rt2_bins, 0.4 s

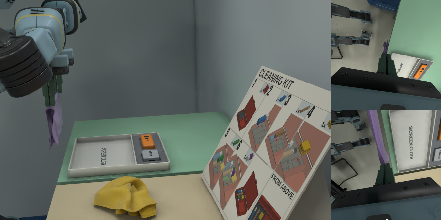R 326 -200 172, 0 1 -100, 100 -5 0, 2. L 336 -6 171, 0 1 -100, 100 -5 0, 2. Base. Camera 426 -1447 412, 16 96 -22, 98 -18 -4

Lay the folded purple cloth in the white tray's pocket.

0 125 76 113 128 128 128 251 124 77 113 128 128 128 255 128 128 128
